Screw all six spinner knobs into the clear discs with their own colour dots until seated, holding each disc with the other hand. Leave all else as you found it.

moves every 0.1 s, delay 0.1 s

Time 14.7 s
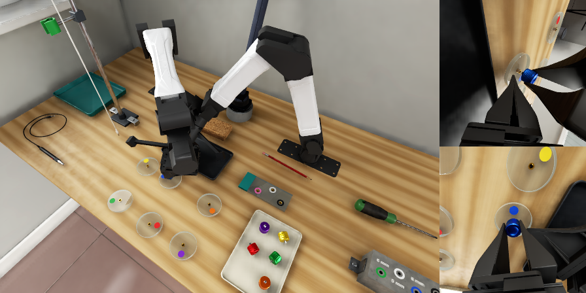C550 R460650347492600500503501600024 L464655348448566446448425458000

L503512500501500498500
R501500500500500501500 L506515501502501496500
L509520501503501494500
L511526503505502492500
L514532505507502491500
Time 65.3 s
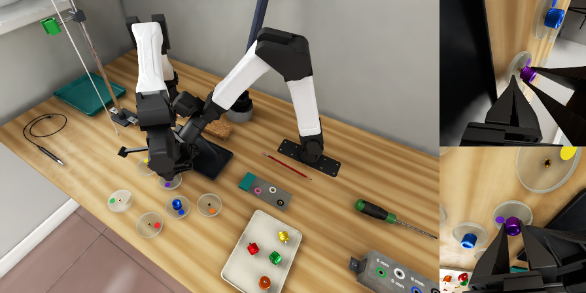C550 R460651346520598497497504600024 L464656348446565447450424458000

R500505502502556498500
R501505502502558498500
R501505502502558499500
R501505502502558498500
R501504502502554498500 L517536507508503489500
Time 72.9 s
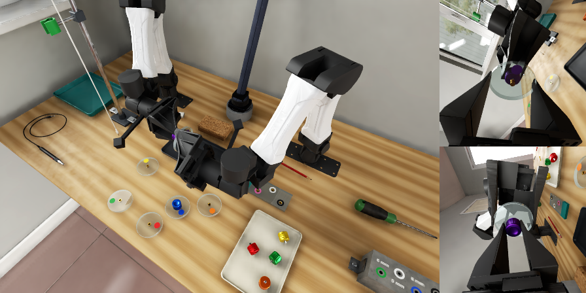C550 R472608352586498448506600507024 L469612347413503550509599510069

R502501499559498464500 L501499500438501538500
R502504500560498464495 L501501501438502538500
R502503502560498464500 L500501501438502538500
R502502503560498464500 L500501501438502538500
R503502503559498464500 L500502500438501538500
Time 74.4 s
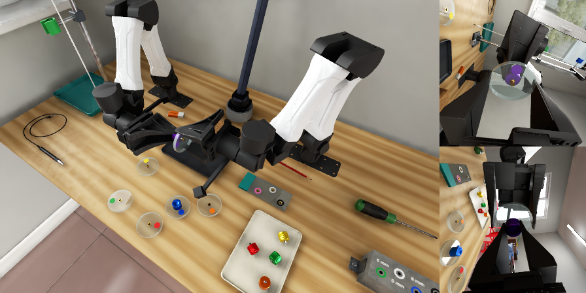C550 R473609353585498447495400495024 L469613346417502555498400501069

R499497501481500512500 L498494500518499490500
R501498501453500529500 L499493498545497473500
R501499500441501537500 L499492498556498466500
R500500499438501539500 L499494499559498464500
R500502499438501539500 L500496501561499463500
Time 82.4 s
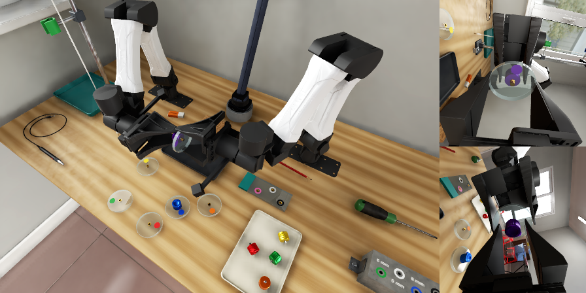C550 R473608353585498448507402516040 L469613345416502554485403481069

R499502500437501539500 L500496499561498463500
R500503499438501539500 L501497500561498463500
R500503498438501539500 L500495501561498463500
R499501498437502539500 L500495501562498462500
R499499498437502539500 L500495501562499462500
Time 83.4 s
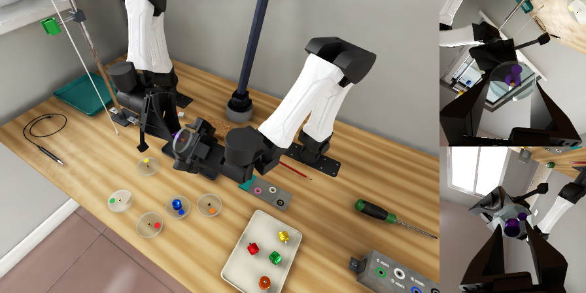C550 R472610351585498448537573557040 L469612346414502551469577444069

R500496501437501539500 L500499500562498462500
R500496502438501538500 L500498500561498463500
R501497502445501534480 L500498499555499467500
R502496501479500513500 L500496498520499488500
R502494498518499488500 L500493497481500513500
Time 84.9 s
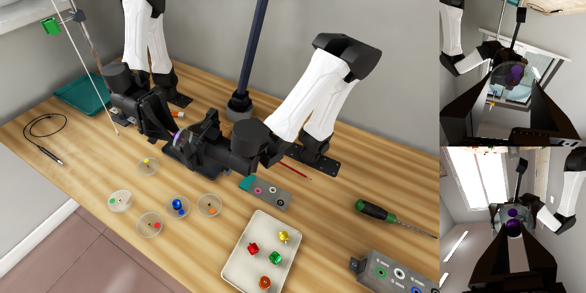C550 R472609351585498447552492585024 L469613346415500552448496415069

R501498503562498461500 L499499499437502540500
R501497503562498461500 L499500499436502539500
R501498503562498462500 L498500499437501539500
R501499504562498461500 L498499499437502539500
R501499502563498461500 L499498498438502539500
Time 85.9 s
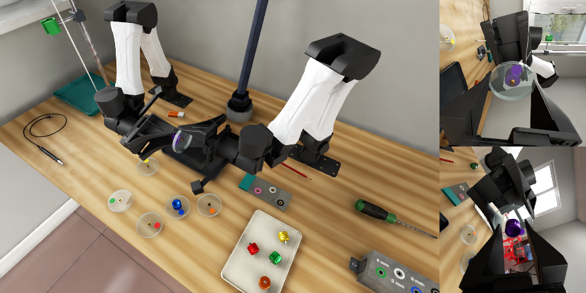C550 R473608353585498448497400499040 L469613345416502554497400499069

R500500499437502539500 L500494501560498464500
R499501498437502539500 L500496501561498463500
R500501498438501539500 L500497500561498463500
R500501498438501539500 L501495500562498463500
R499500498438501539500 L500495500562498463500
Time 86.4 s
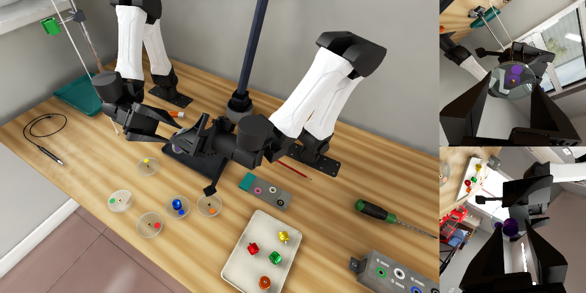C550 R473609352585498448545452575040 L469613345415501553452456424069

R499499498437501539500 L500495500562499462500
R499498498436502539500 L500495500562499462500
R499498498437502538500 L499494499561499463500
R499498499437502538500 L499494499561498463500
R500499499438501539500 L498494499561498463500
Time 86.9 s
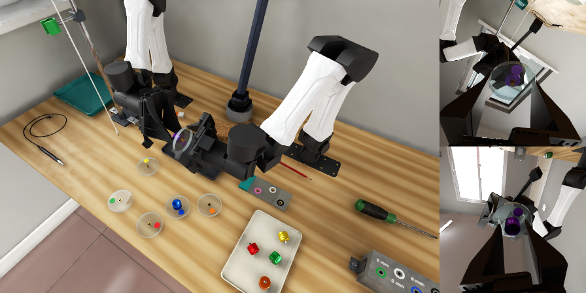C550 R472609351585498448544557569040 L469613346414501551460561432069

R500498500438501539500 L499496500561499463500
R500497501438501539500 L499498500561499463500
R500498502438501538500 L499498500561499462500
R501499503441501536500 L499498500558498464500
R502499503458501526500 L500499498541498474500
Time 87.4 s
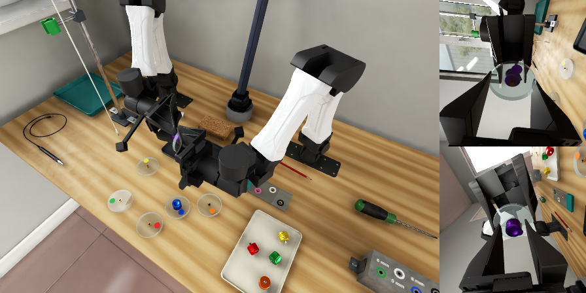C550 R472608351585498448495599488040 L468612347414503551512598514069

R502500503 L500500498522499487500
hold
hold
R501499497520499487480 L500496499479500513500
R502496495541498474500 L500494499457501526500
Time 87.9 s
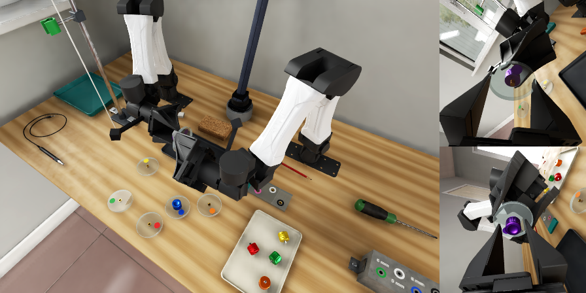C550 R472608351585498448479590462040 L468612346414504551527588539069

R501495495555498465500 L500492501442502536500
R501496497560498462500 L499493502437503540500
R501500499562498461500 L501498501436502540500
R502501499562497462495 L501502502436502539500
R502502500561497462500 L500501501436502539500
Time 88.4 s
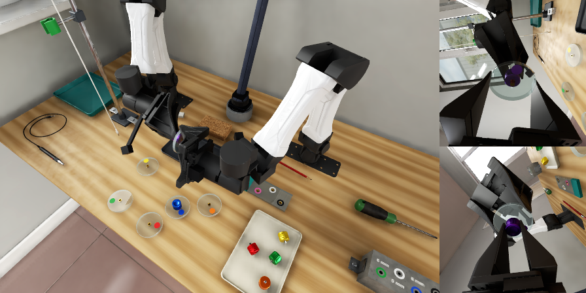C550 R472608350585497448529585544024 L469612346414503551478588458069

R501502501562498462500 L499500501436502540500
R501502501562498462500 L499500500437502539500
R502501502563498462500 L498499500437502539500
R502499502562498462500 L498498499437502540500
R502498503562499462500 L498498499436502540500
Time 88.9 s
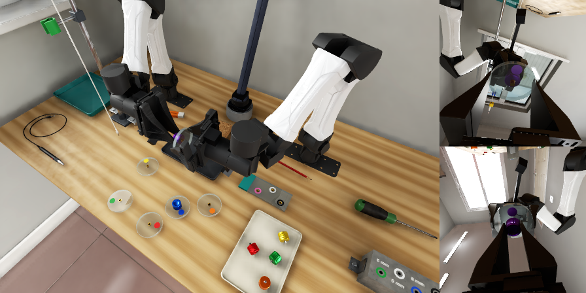C550 R472610351585498448552492585024 L469613346414502552448497414069

R502497503562499462500 L498499498437502540500
R502497502562499461500 L498500498437501539500
R503498502562498461500 L498499498438501539500
R503499503562498461500 L499499498438501540500
R502498502562498461500 L498497497437501540500
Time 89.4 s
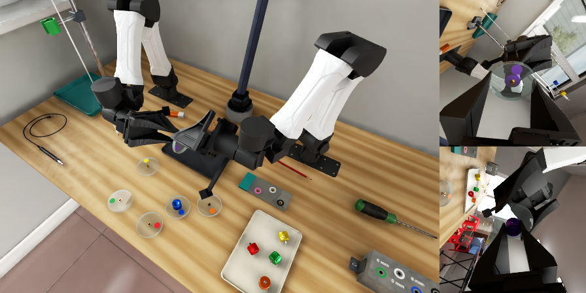C550 R473610352585498447518407533024 L469614346416502554476409465069

R502497501557499464516 L498496498443501537500
R500496500526499484500 L498494500473500518500
R499495499491500505500 L498493501506499498500
R500497499468500520500 L499493499529498483500
R501498500458500526500 L500493500539498476500
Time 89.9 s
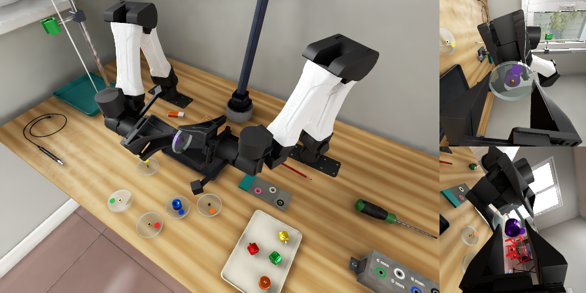C550 R473608352585498447489401487040 L468613345416502554505401512069

R501499499455501528500 L500492500542499475500
R500500499459501525477 L500493502538499478500
R499501499484500510500 L499498502514500492500
R499502500514499492500 L499502502486501509500
R501501502534499479500 L499502500466501521500
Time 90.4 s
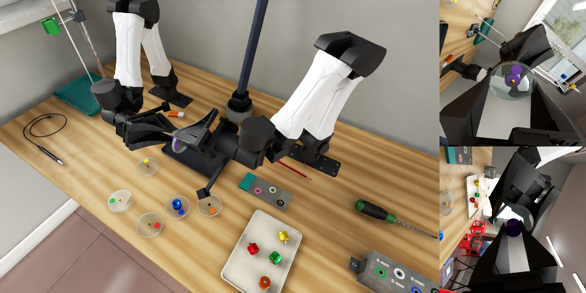C550 R473609352585498447522410539024 L468613345415501553474412461069

R502500502543499473500 L500501500458501527500
R503500502546499472492 L499499501455502528500
R501500501544499473500 L499498501457501527500
R501501500531499481500 L499498502469501520500
R501502500517499490500 L500499502
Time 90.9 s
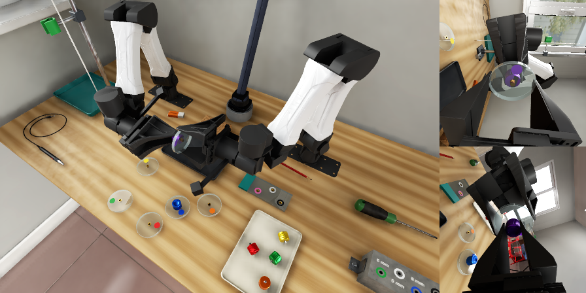C550 R473608352585498447484404478024 L468613345416502554511403521069

hold
R501503500504500498500
hold
R502503500
R502502500500500500516 L500498501500500500500
R501499499485500510500 L500496500514499492500
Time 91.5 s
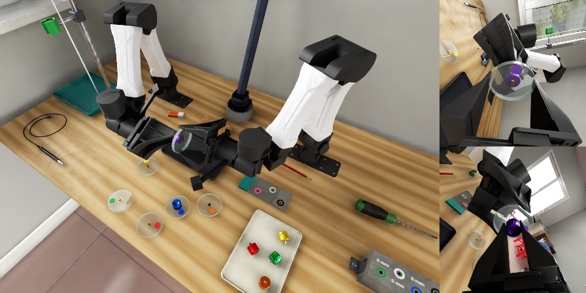C550 R473608352585498447480406471024 L468613345416502554515405528069

R500497497467501521500 L499493499531498481500
R501495496455501528500 L499491499543498475500
R502495497456501527477 L500491500541498476500
R500500499484501510500 L500496501514499492500
R500503500516501490500 L501500503484501510500
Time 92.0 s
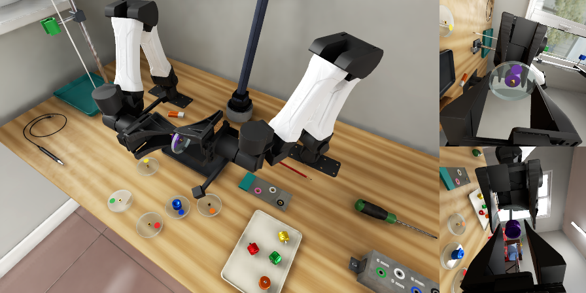C550 R474608352585498447506401514027 L468613344415502552489402485069

R501502501538500476500 L501500501462502524500
R500501500546500471500 L501500501455502528500
R500501500537499477500 L500499501465501522500
R500500499523500486490
L501497501490500507500
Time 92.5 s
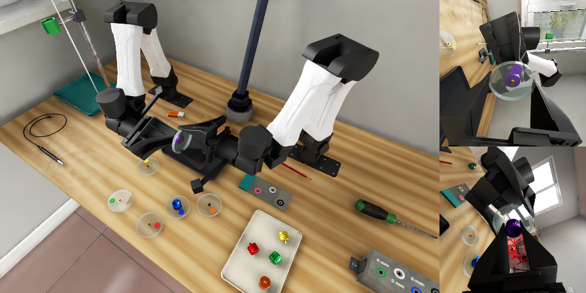C550 R474609352585498447483404477024 L468613345415503553512404524069

R500500499508500496500
R500501499
L501498500
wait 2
R500500499503500498522 L501499501498500502500
R499500500501501500500 L501500501500500500500
R500500499502504500500
R500499499503508500500
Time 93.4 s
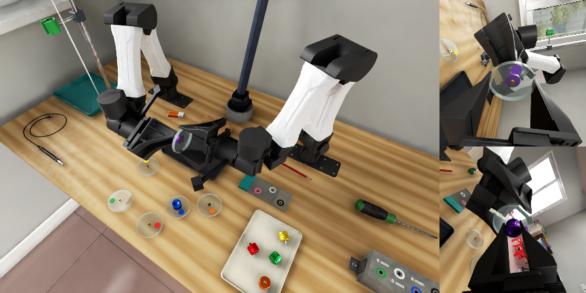C550 R473609352584498446481405474024 L468613345415503553513404526069

R498498498506516501500
R497497497509523502500
R496497496511527504500
R497498496512528505500
R498500496513528506500
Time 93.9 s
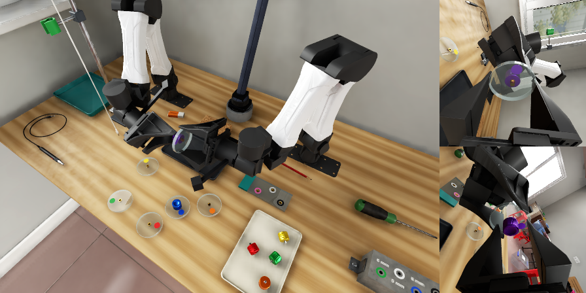C550 R473607351567507426476408470046 L468614345416503553513404526069

R498501497514528506500
R499501498512524506500
R499500499509520506500
R500502500507514504500
R500500501504508503500
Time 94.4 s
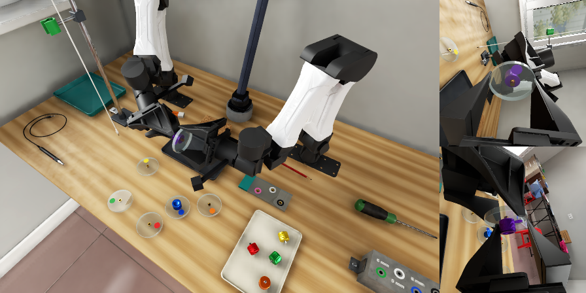C550 R472607349535525410472411464046 L468614345416503553513404526069

R501497500501504501500
R501495500500502500471
R501495500
R500496500499500500500
hold
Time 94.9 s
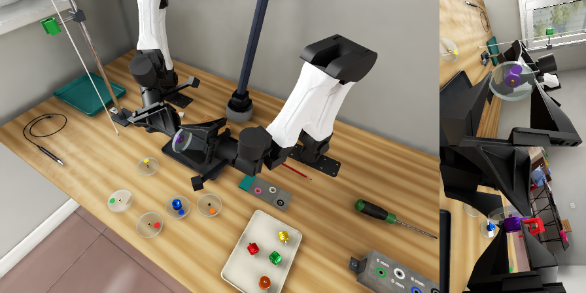C550 R472608349529530409472412462024 L468613345415503553514405527069

hold
R501494499498500500492
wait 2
R500497500499500500500 L500500501500500500510
R500500500 L501499500
R495501500499499503500 L508499495
R492502498499497508500 L516500491502498499500
R493508487498494520500 L527504481511492492500
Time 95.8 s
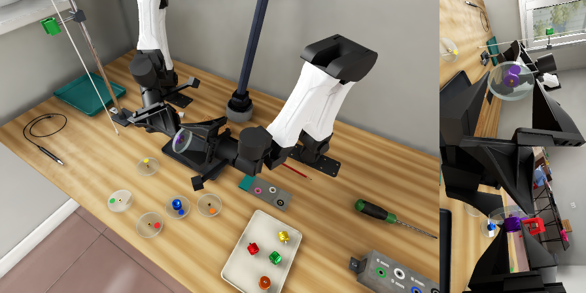C550 R472609350530530409474411462024 L469613345416503553514405526075

R496514473498491530500 L534506475521484485467
R501518462497488537500 L535508476528478481500
R502517457497486539500 L532510480533475479500
R502516456496484540500 L530514483535473479500
R505516458497482540500 L530516483536472480500
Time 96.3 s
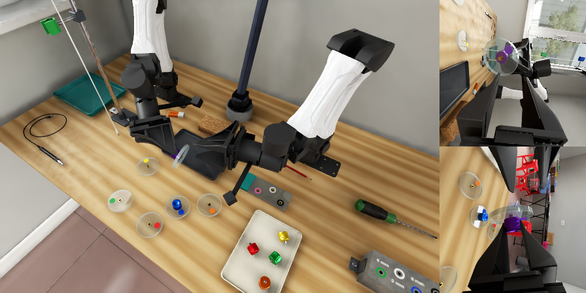C550 R471617337527542413523410463024 L482616335405509531489401493042

R505517459497481539500 L532516483536471482500
R505517459498480539500 L533516483537470483500
R505518458498478538500 L534516484536469485500
R505519458498477538500 L534514484535468487500
R505520458499477537500 L534513482534466489500
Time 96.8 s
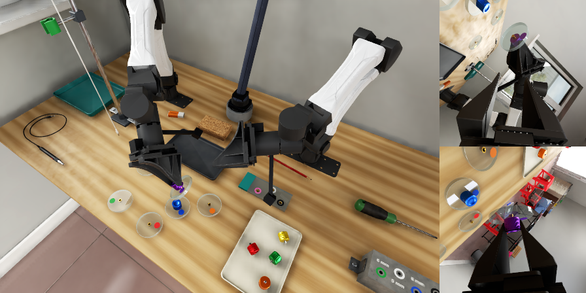C550 R473625320523555420578440482024 L496622328403526497482425437042

R504519460499477536500 L534512481533465490500
R505517462499478533500 L533512481532464492500
R505517465500479528500 L533511481530463494500
R506520468500482523500 L533511481529461495500
R506524471500485518500 L534512481527460496500
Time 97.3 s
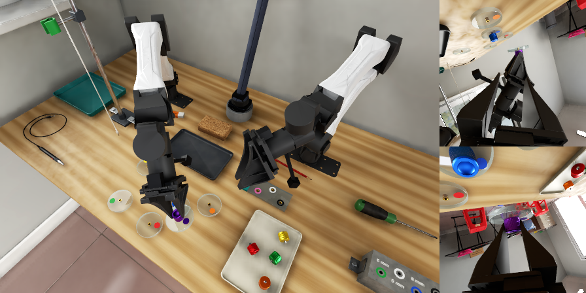C550 R475634304519565427598485512024 L510628320419547466518464408042

R505528476500491512500 L533513482525459497500
R505531480 L533515482523458498500
R504529485500498503500 L531513483519460499500
R504524489 L528510484515464500500
R504517491 L523506487511472500500
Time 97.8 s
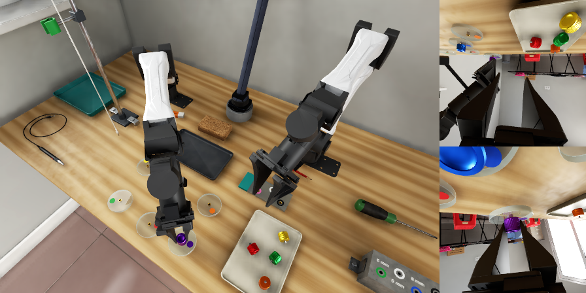C550 R476647296517569430597498522024 L524634313449566445569493428042

R503511493 L516503491507480501500
R502508494 L510502494
R501510497 L504500497501495500500
R501511499
R502512502502499501518
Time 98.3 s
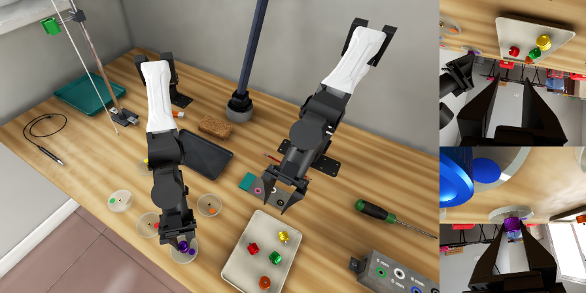C550 R477650294517567428597498522024 L530636310461570440583499445042

hold
R500511502502500501500
hold
R500507502
R499500506
R498489512
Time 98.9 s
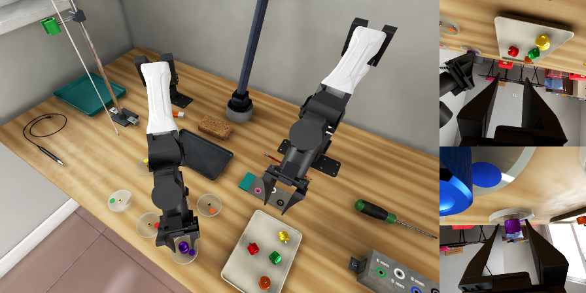C550 R477651294517567428597499522042 L530636310462570440583498445042

R494475524501501500500
R488464533500502500500
R478467539499504500500
R466478539499507500533
R456493540500509501500
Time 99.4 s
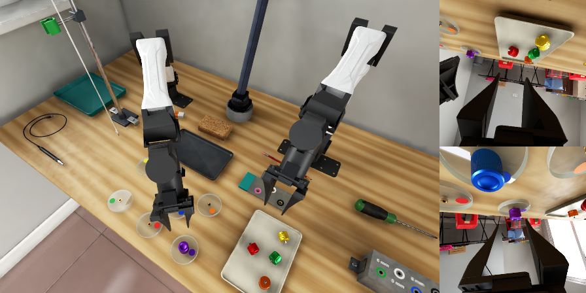C550 R470641307514568428598499519046 L530636310462570440583498445042

R452502540501510501500
R456506536501509500500
R464506529501507500500
R474503520500505500500
R483500513499504500500
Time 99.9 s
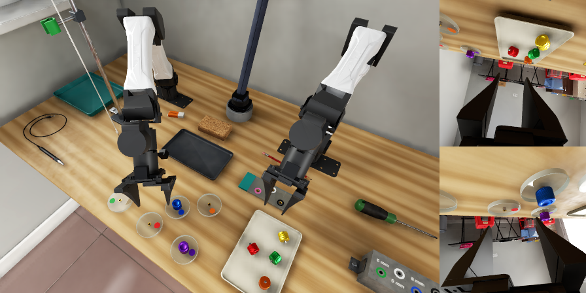C550 R453643320506570429600499507075 L530636310462570440583498445042

R490499507
hold
hold
hold
R498502498500500500500
R498507495
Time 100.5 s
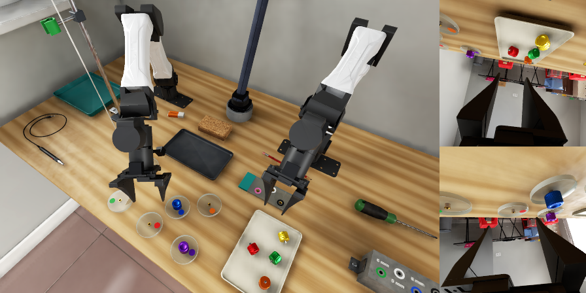C550 R450643323504570428600499505075 L530636310462570440583498445042

R499515489
R501523484
R501525481
R500523480501500500500
R500516479
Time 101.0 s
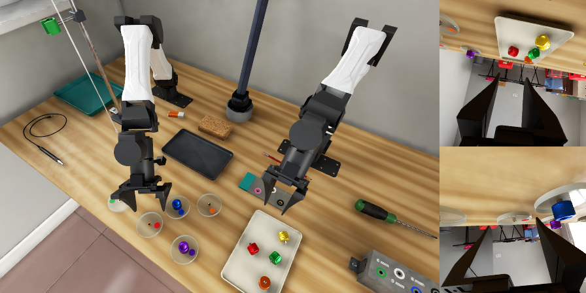C550 R451652317504570429600499505075 L530636310462570440583498445042

R499509478
R499506481
R501505484500499500500
R501505488
R501506491
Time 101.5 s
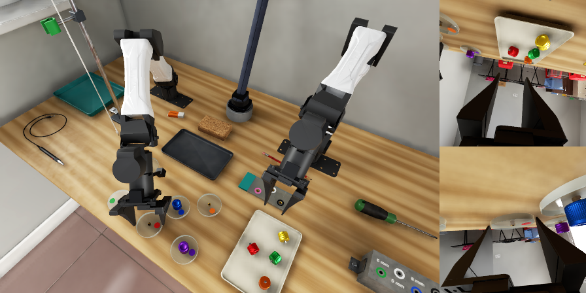C550 R451653309504569428600499506075 L530636310462570440583498445042

hold
R500505499501500500487
R500505500
hold
hold
R500505500502500500492
